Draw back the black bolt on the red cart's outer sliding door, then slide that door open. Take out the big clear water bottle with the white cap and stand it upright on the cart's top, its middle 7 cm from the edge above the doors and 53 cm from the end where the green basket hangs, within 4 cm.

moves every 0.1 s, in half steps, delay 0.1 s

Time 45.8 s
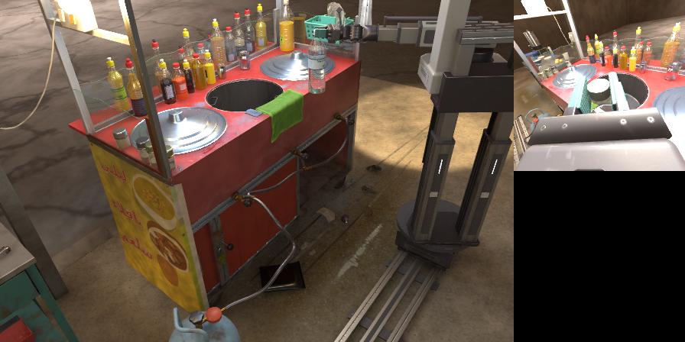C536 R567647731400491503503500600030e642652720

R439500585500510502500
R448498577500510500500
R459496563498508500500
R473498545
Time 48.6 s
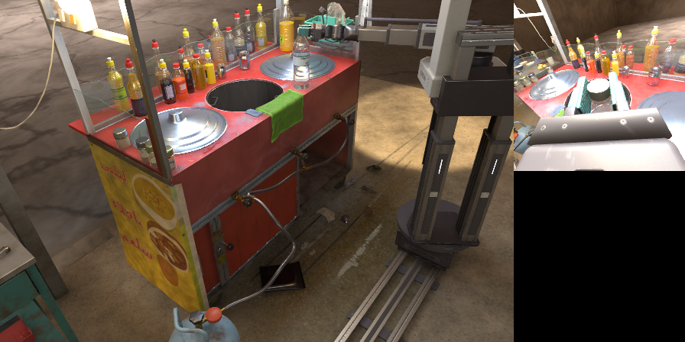C536 R552652753401491512512500599032e623656738

R498504502
hold
hold
R504502499500500502538
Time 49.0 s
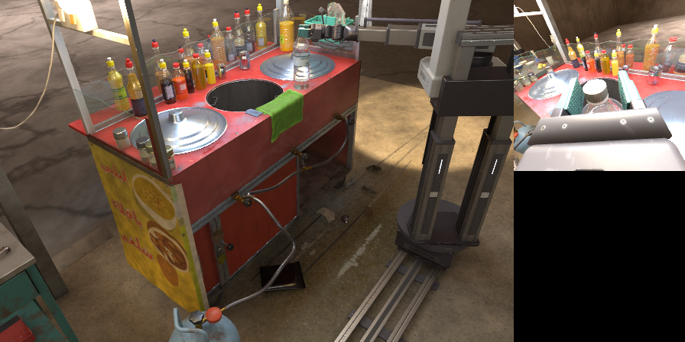C536 R552652753401491512512500599056e623656739

R522500497
R548500493500500500500
R578498491
R600498488
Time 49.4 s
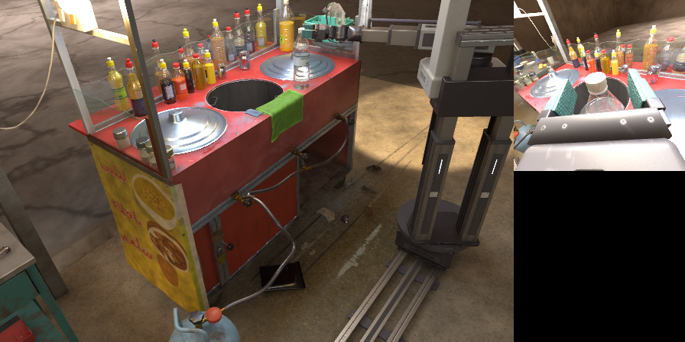C536 R558652753401491512512500599087e628657738

R609498485
R608500486
R592500489
R572500490
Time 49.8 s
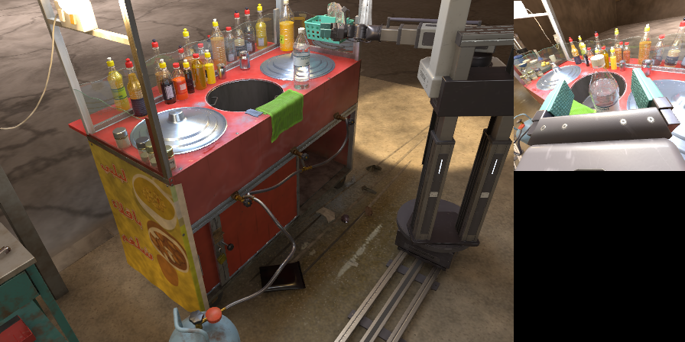C536 R581652750401491512512500599094e649657734

R538500496
hold
R498500500
hold
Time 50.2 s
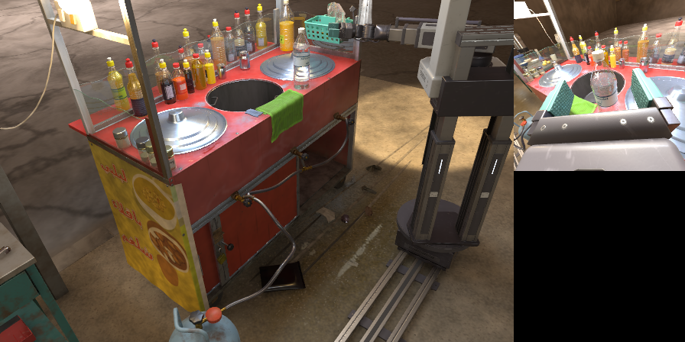C536 R588652749401491512512500599094e659657732

R502500500
hold
hold
hold
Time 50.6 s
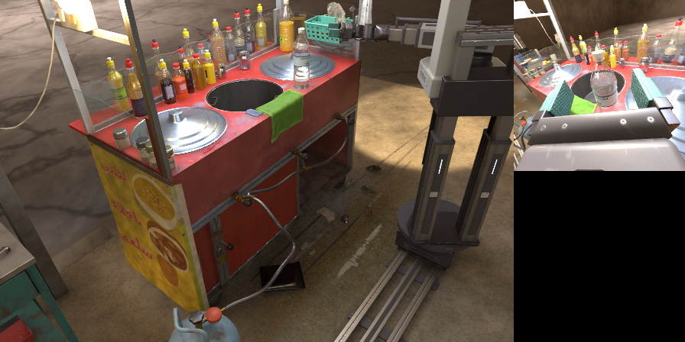C536 R588652749401491512512500599094e659657732

hold
hold
hold
hold
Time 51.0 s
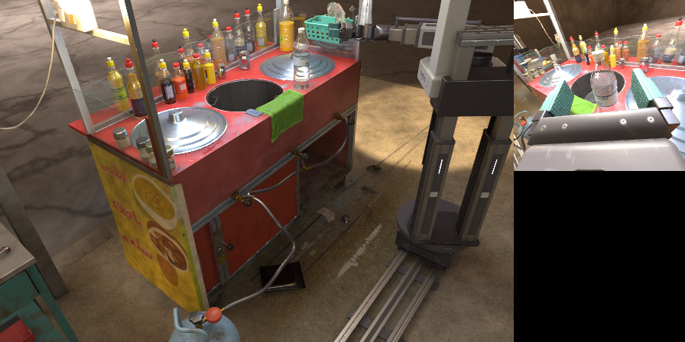C536 R588652749401491512512500599094e659657732

hold
hold
hold
hold
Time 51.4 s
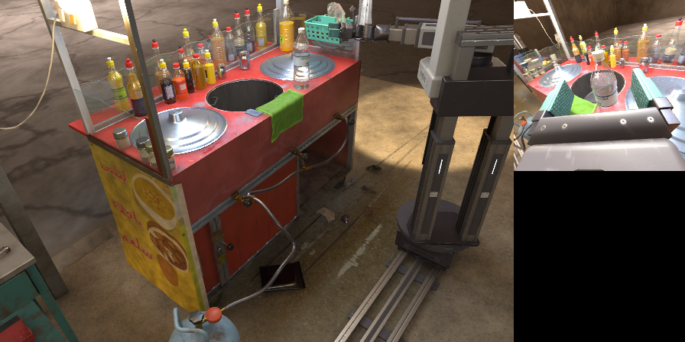C536 R588652749401491512512500599094e659657732

done
